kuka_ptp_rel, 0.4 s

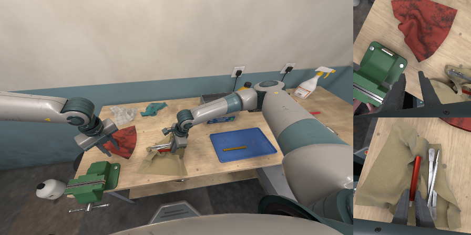R joints 79 29 -108 120 70 -61 -2, 453 -33 937, -3 25 -97, 99 11 0, 14. L joints 110 51 -124 137 -95 68 -56, 425 250 1061, 0 0 -100, 65 -76 0, 32. Torso joints 854. Base. Head -8 48. Camera 134 -10 1577, 66 -9 -75, -14 -99 0

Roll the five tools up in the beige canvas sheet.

R: PTP_REL {A1 -2.92, A2 4.75, A3 2.12, A4 0.49, A5 0.06, A6 7.48, A7 -3.43}
R: GRIP(7.7)
